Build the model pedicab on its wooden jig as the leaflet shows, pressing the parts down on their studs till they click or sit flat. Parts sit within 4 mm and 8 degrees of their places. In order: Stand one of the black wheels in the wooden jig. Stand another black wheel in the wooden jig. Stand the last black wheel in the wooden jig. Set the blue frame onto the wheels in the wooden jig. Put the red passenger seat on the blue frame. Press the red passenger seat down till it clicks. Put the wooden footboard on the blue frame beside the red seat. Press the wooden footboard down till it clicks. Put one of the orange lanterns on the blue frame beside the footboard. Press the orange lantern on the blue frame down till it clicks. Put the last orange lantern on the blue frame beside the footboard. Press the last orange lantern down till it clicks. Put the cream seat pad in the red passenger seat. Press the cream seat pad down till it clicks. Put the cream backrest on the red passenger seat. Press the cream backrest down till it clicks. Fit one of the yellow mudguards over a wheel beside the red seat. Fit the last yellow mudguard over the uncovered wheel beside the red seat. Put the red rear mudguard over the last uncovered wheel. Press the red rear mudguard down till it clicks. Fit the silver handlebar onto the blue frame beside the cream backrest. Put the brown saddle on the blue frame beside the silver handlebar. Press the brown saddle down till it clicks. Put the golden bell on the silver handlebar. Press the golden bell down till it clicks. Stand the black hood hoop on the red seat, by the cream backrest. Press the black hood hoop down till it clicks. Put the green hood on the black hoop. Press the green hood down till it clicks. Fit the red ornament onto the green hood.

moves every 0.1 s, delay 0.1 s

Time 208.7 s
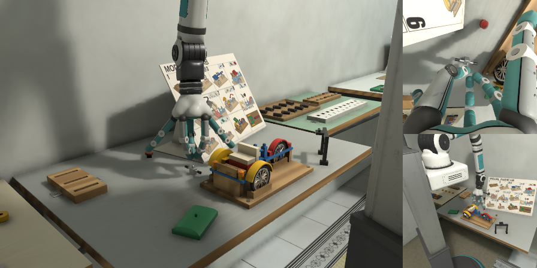C518 R494582460503597478514477404009t500488647i609465633m508510647r492510647l389464631e511422458

R501512500
R501510500
R502507499
R501506499
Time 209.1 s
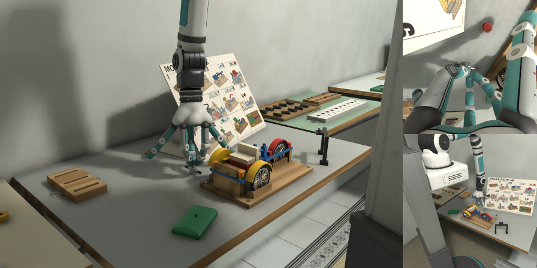C518 R494587460503597477514477404009t500488647i609465633m508510647r492510647l389464631e511427459

R501506499
hold
hold
Rt500496502
Rt500495503
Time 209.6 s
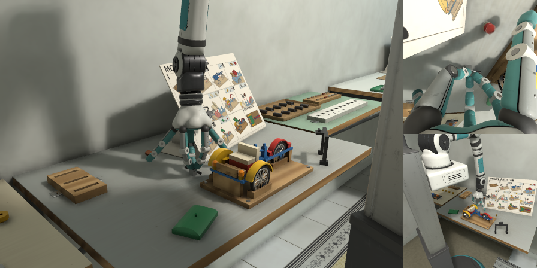C518 R494589460503597478514477404007t500491645i609465633m508510647r492510647l389464631e511429459

R501501498t500494503
R498501493t500493503
R495501486
R494501482t500492504
R494502483
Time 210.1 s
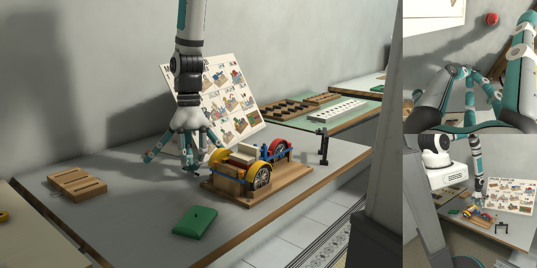C518 R492589457503597478514478404008t500490645i609465633m508510647r492510647l389464631e509429457

R497502489t500493504
R500501495t500492504
R502496498
R502490499t500492504
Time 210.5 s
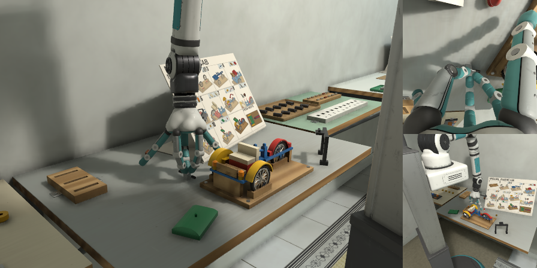C518 R491589453503597478514478404009t500488646i609465633m508510647r492510647l389464631e507428454

R501481499
R501476499t500502499
R502483499t500505498
Rt500505498
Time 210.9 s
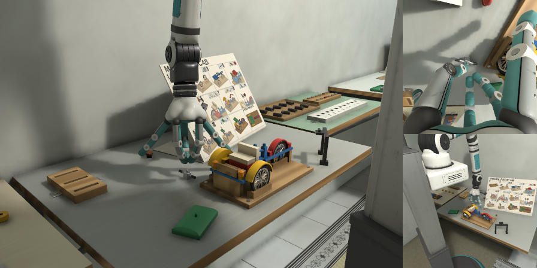C518 R491581453503597478515478404012t500483649i609465633m508510647r492510647l389464631e507422453

hold
R501499500t500502499
R501497500500501500500t500500499m500501500r500502500
R501486499501508498500t500496500m503504500r497504500
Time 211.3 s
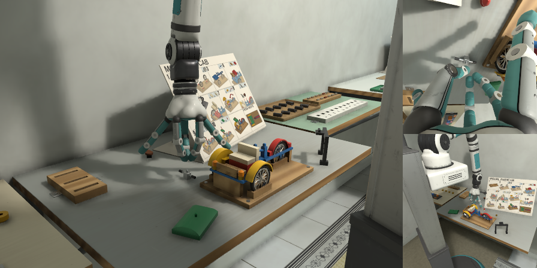C518 R491581453503597478514477404009t500487647i609465633m508510647r492510647l389464631e508420453

R501474499502517496500t500492500m505507500r495507500
R501467500502525495500t500492500
R501466499502530494500
R501467499503533494500t500498500
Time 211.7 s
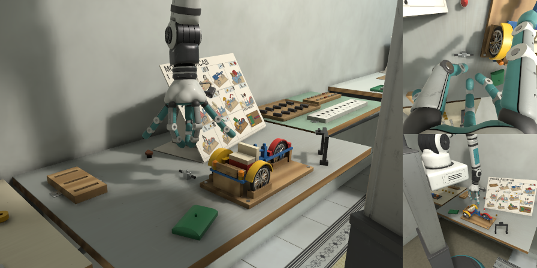C518 R491570453503598479485480403024t500479647i609465633m512516647r488516647l389464631e509411451

R501467499503534493500
R501466500503534494500r500501500
R501466500503533494500
R502466499502533494500
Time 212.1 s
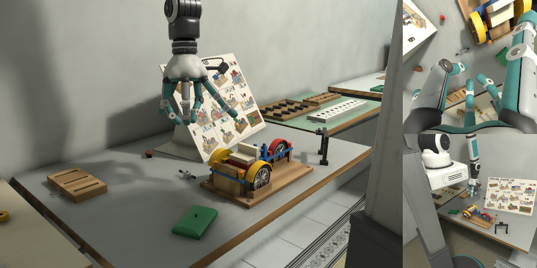C518 R491555453502598483438488423027t500478647i609465633m513517647r488517647l389464631e513397447

R501466499502534494500
R501467499502534495500
R501467499502534495500
R501466499503534495500
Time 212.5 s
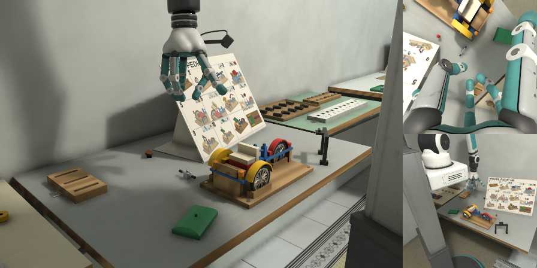C518 R491541453502599485407496462027t500478647i609465633m513517647r488517647l389464631e518385442

R501466500503534495500
R502466500502534496500
R501470500502534496500
R501491501502534496500
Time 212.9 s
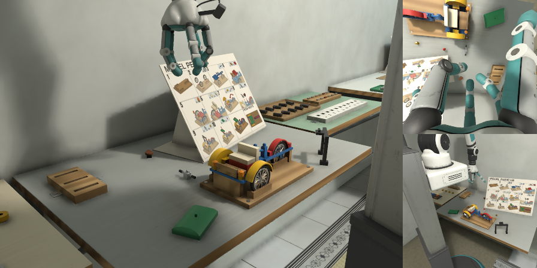C518 R491526453502599488401503513027t500478647i609465633m513517647r488517647l389464631e526374436

R500513501502534497500
R500527501502534497500
R501531500503534497500
R501532499503534497500
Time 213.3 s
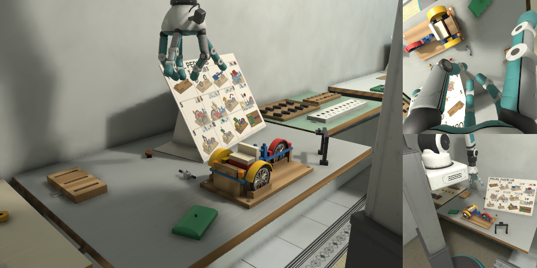C518 R490533454502600490420507560027t500478647i609465633m513517647r488517647l389464631e524375437

R502532499502534498500
R502532499502534498500
R502532499503534498500
R501532499503534499500
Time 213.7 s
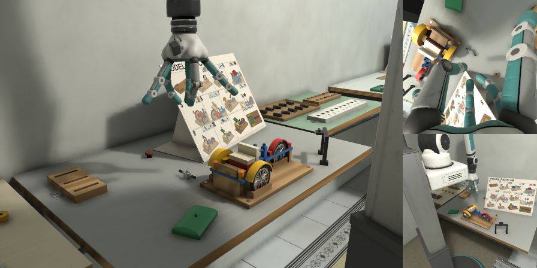C518 R490547454502600493461507592027t500478647i609465633m513517647r488517647l389464631e516386441

R501531499502534499500
R502531500502534499500
R502532500503535500500
R501532499503535500500
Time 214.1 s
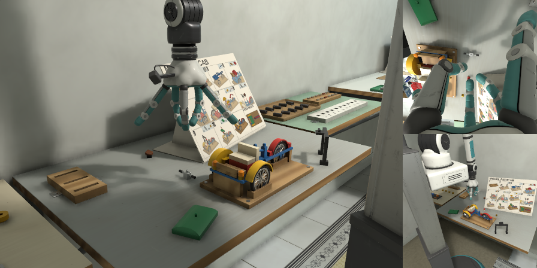C518 R490562454501600496511504599027t500478647i609465633m513517647r488517647l389464631e510398444

R501532499502534500500
R501531499502533500500
R502530499502531500500
R502525499501523500500
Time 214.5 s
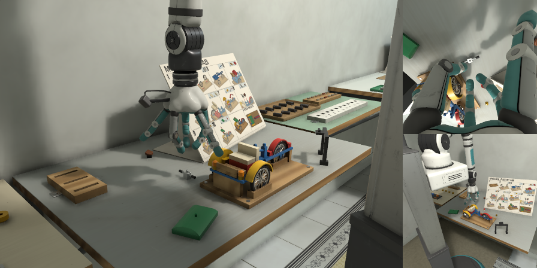C518 R490576454501600499558501581027t500478647i609465633m513517647r488517647l389464631e505411446

R501520500501514501500
R501511500501506501500
hold
hold
